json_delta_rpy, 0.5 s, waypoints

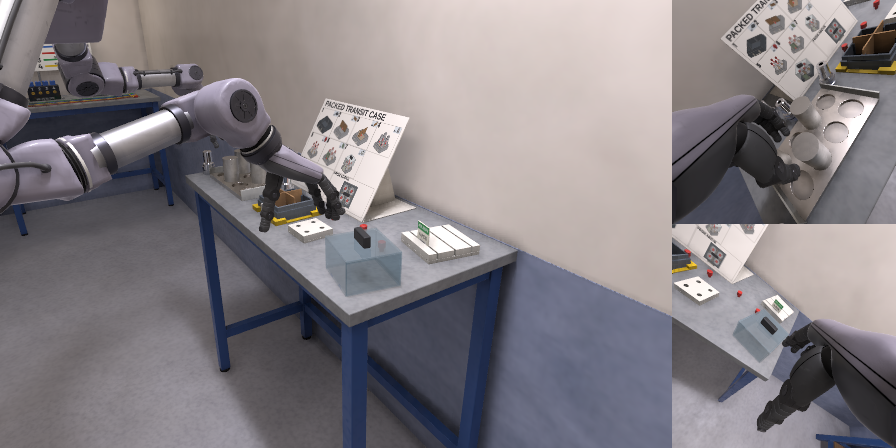R 283 -312 196, 0 0 -100, 100 0 0, 96, tips 15 -12 123, 26 105 124, 5 106 125, -16 106 122, -40 102 103. L 476 514 133, 0 -1 -100, -89 45 0, 43, tips 15 -18 124, 23 -77 125, 5 -76 125, -11 -40 66, -27 -37 59. Base. Camera -67 -967 501, 50 77 -40, 83 -55 -1

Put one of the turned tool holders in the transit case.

{"right": {"position": {"x": 0.2, "y": -0.1, "z": 0.1}, "rotation": {"roll": -0.1, "pitch": 0.0, "yaw": 0.0}}, "left": {"position": {"x": -21.9, "y": 136.0, "z": -16.8}, "rotation": {"roll": 0.6, "pitch": 0.2, "yaw": 25.3}, "thumb": {"thumb_x": 0.1, "thumb_y": 0.1, "thumb_z": 0.0}, "index": {"index_x": 0.0, "index_y": 0.5, "index_z": 0.0}, "middle": {"middle_x": 0.0, "middle_y": 0.2, "middle_z": 0.0}, "ring": {"ring_x": -0.1, "ring_y": -0.2, "ring_z": -0.3}, "little": {"little_x": 0.0, "little_y": 0.0, "little_z": 0.1}}, "base": {"forward": 0.1, "left": -0.2, "turn_left": 0.0}}
